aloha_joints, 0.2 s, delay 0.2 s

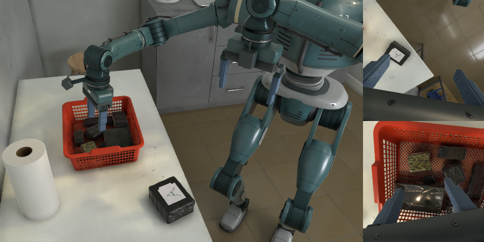R joints 37 60 -29 81 61 -91 30, 483 -487 129, 11 -6 -99, -40 -91 1, 70. L joints 102 3 -79 83 -80 103 -98, 412 -61 361, 0 0 -100, 0 100 0, 110. Torso joints 317. Camera 1080 141 769, -70 -39 -60, -52 85 6
[1.775, 0.052, -1.371, 1.446, -1.390, 1.801, -1.706, 1.00, 0.643, 1.045, -0.515, 1.420, 1.060, -1.591, 0.526, 0.64, 0.317]

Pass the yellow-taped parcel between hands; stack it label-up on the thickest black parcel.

[1.775, 0.051, -1.371, 1.445, -1.390, 1.801, -1.706, 1.00, 0.663, 0.924, -0.558, 1.244, 0.941, -1.472, 0.559, 0.64, 0.317]
